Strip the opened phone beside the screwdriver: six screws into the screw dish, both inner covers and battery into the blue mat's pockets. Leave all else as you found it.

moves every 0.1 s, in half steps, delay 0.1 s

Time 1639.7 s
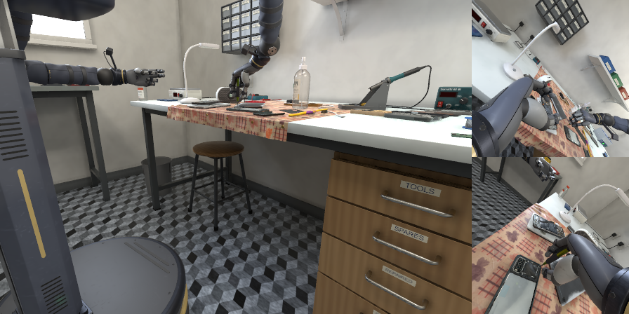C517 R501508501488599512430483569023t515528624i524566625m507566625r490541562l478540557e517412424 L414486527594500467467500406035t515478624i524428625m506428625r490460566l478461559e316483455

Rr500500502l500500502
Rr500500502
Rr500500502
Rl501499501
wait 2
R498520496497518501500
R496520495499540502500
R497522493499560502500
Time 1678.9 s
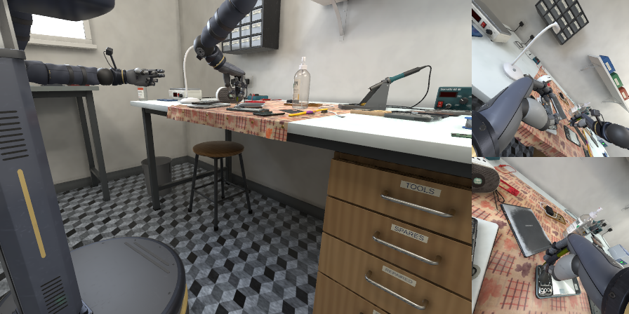C517 R499508501515598511585481550002t514538624i524557625m505555623r491541557l479540552e514430425 L414486527594500467467500406035t515478624i524428625m506428625r490460566l478461559e316483455

R505520496499458502500e522484469
R505520496497456501500
R505520496497456501500
R505520496499458502500
R505520496499458502500
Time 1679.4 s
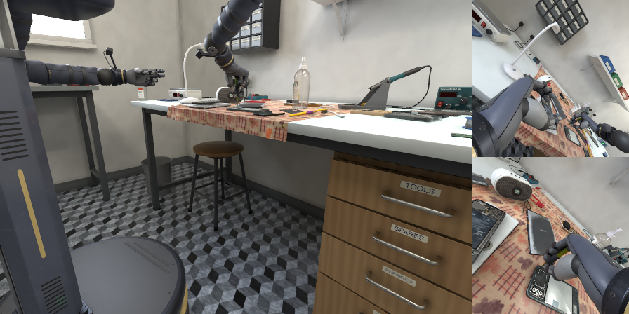C517 R499508501510598515558481579002t514538624i524557625m505555623r490542557l478541552e520424416 L414486527594500467467500406035t515478624i524428625m506428625r490460566l478461559e316483455

R504520498497456501500e511488479
R504520498497456501500e509488482
R504520498499458502500e508490484
R504520498499458502500e504488493
R504520498497456501500e502490497
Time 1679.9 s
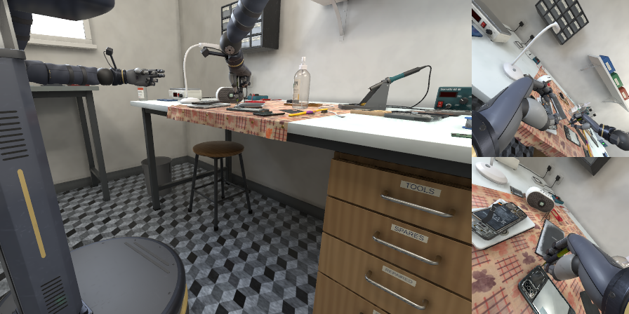C517 R500508501504598518523481596002t514538624i524556625m505555623r490542557l478541552e523419410 L414486527594500467467500406035t515478624i524428625m506428625r490460566l478461559e316483455

R504520498497456501500e501494498
R504520498499458502500e497494508
R503520499499458502500e496498509
R503520499497456501500
R503520499497456501500
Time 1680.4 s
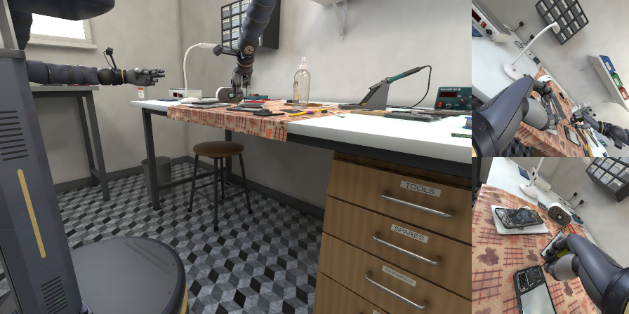C517 R500508501496598518483481597002t514538624i524556625m505555623r490542557l478541552e524414411 L414486527594500467467500406035t515478624i524428625m506428625r490460566l478461559e316483455

R502522501497458501500
R501520498497460501500
R501520498497462501500
R500522500499466502500
R500520500500470500500e494534510
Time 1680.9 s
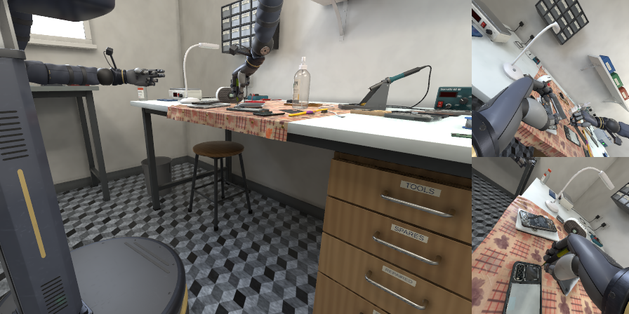C517 R501508501490598515448482584002t514538624i524556625m505555623r490542557l478541552e521413416 L414486527594500467467500406035t515478624i524428625m506428625r490460566l478461559e316483456

R498520499498474499500e494532506
R500520500497478501500e492530509
R498520499499482502500e493526507
Re496520507
R498520499497494501500
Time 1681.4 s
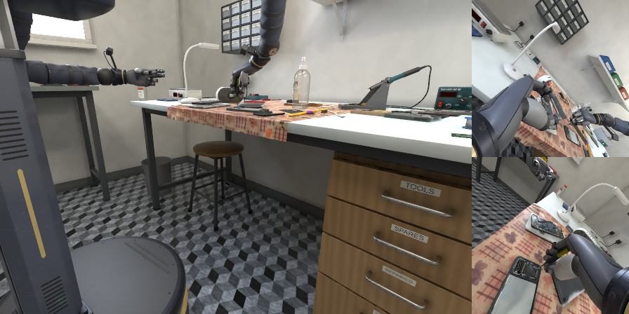C517 R501508501487598513431482570002t514538624i524556625m505555623r490542557l478541552e520418418 L414486527594500467467500406035t515478624i524428625m506428625r490460566l478461559e316483455

hold
hold
Rt502514495i498493498m500497499r500501499
Rt501505498i499498499m500499499
R498520496500500500500t500499500i500501500m500501500r500499500
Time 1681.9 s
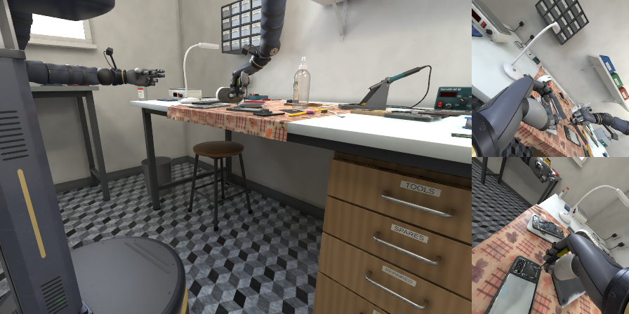C517 R501508501487598512430482569002t514538624i524557625m505555623r490542556l478541552e519418419 L414486527594500467467500406035t515478624i524428625m506428625r490460566l478461559e316483455

Rt500498500i500502500m500502500r500499500
R499522497t500497500i500503500m500504500
Rt500496500i500504500m500505501
Rt501492500i500507500m500509501r500499502l500499502
Rt501494500m501506501r500499506l500498506
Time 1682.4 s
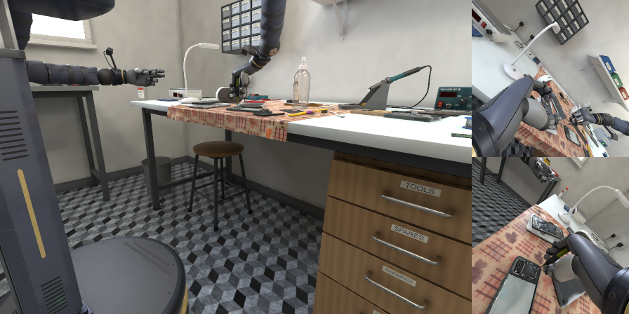C517 R501508501486598513430481569010t514534624i524560625m505559623r490542556l478541552e519419419 L414486527594500467467500406035t515478624i524428625m506428625r490460566l478461559e316483455

Rm501504501r500499505
Rl500499503
R500522496498502499500r500500502l501500502
R499522494497518501500r500500502
R499522494497538501500r500500502l501500502
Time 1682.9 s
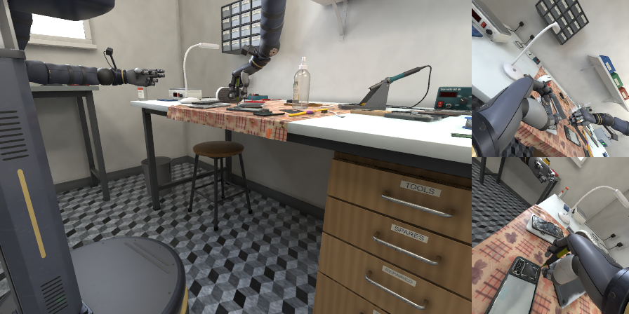C517 R501508501487598513430481569022t515528624i524566625m506565625r490540562l478539557e520418419 L414486527594500467467500406035t515478624i524428625m506428625r490460566l478461559e316483455

R499520494498560499500r500500502
R497520493498576499500r500500502l500500501
R496522495497580501500r500500502
R496522495497582501500
R496520495497584501500
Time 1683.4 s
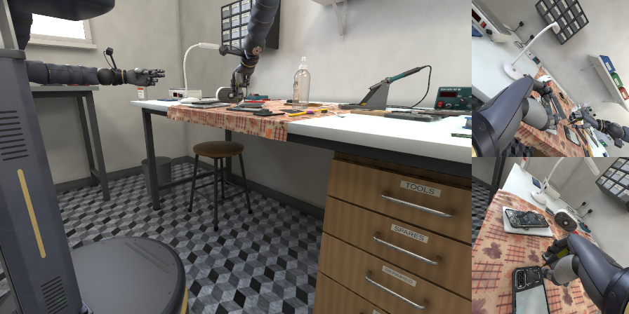C517 R500508501495598518479481596022t515528624i524566625m506565625r490540565l479539559e523414412 L414486527594500467467500406035t515478624i524428625m506428625r490460566l478461559e316483455

R496520495497584501500
R496522495497582501500
R495522497497582501500
R497522498497584501500e464548555
R497520501497584501500e454546563
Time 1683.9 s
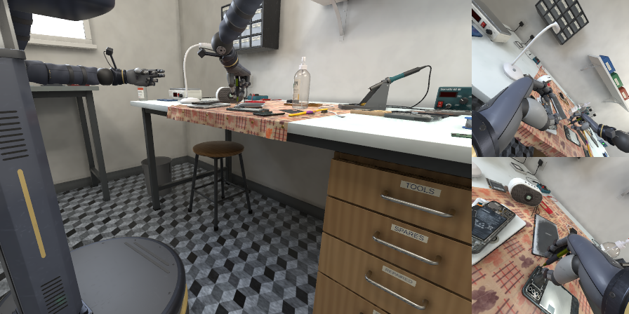C517 R500508501508598517554481582022t515528624i524566625m506565625r490540566l479539559e520421417 L414486527594500467467500406035t515478624i524428625m506428625r490460566l478461559e316483455

R497520501497582501500e449544565
R496522500497580501500e444544561
R497520498496568500500e449540550
R498520499496550502500e458534535
R499520497497528501500e476520518
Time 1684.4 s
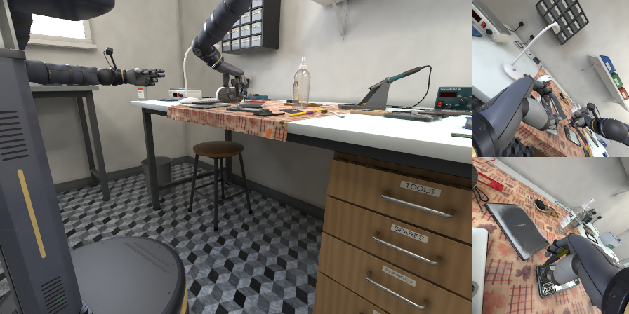C517 R499508502517598507595481525022t515528624i524566625m506565625r490540566l479539559e508430432 L414486527594500467467500406035t515478624i524428625m506428625r490460566l478461559e316483455

R500520496497510501500
hold
hold
hold
hold
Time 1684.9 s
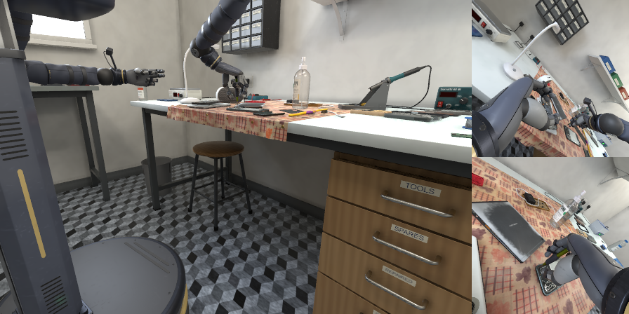C517 R499508501518598504597481513022t515528624i524566625m506565625r490540566l479539559e505432435 L414486527594500467467500406035t515478624i524428625m506428625r490460566l478461559e316483455

hold
hold
hold
hold
hold
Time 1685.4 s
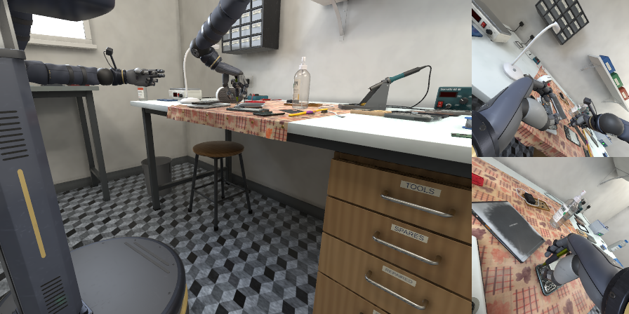C517 R499508501518598504597481513022t515528624i524566625m506565625r490540566l479539559e505432435 L414486527594500467467500406035t515478624i524428625m506428625r490460566l478461559e316483455

hold
hold
hold
hold
hold
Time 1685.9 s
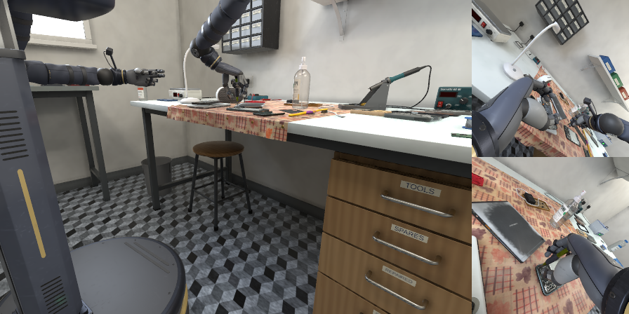C517 R499508501518598504597481513022t515528624i524566625m506565625r490540566l479539559e505432435 L414486527594500467467500406035t515478624i524428625m506428625r490460566l478461559e316483455

Rt500503500i499497500m500497500
Rt500504500i499495500m500496500
Rt500504500i500495500m500496500
Rt500504500i500495500m500496500
Rt500503500i500495500m500496500
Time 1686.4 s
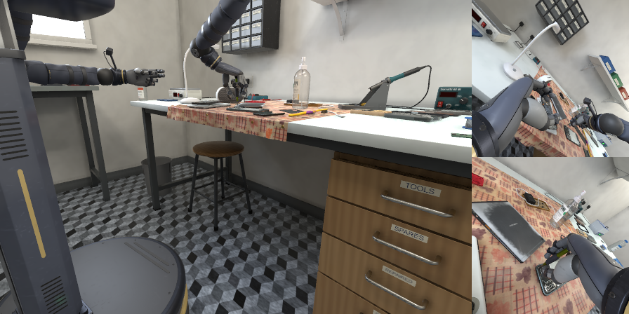C517 R499508501518598504597481513015t515532624i524562625m506562625r490540566l479539559e505432435 L414486527594500467467500406035t515478624i524428625m506428625r490460566l478461559e316483455

Rt500503500i500495500m500495500
Rt500503500i500499500
Rt500504500
Rt500504499i499496499m500499499
Rt501510496i498491497m500496497r500500497l500500498
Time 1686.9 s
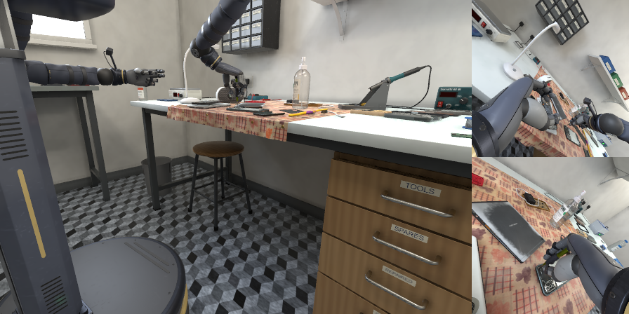C517 R499508501518598504597481513007t515536624i524559626m506556625r490540566l479539559e505432435 L414486527594500467467500406035t515478624i524428625m506428625r490460566l478461559e316483455

Rt502517493i498488496m499493496l501500497
Rr500500497
Rt502517494i498488496m500493497r500500497l501501497
R499520497499494502500m500495498r500500497
R499520497499488502500m500496499r500500497l500500498
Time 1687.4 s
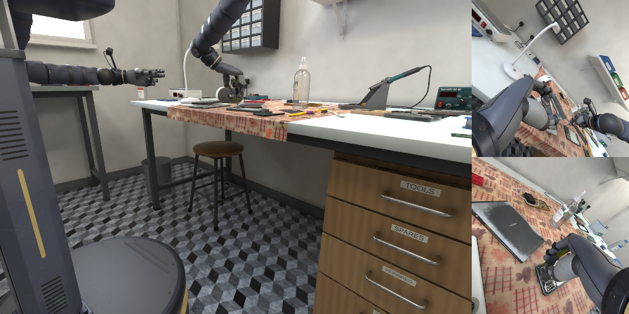C517 R499508501518598504597481513002t515538623i524557626m505553623r490540562l479539556e505432435 L414486527594500467467500406035t515478624i524428625m506428625r490460566l478461559e316483455

R501520498498484503500m500495498r500500497l500500498
R502520497496480502500
R500520496497476501500t502515494i497489496r500501498l500501498
R500520496499472502500t502514495i497490496m500496498r500501498l500501498
R502520497498466503500t501513496m500497499
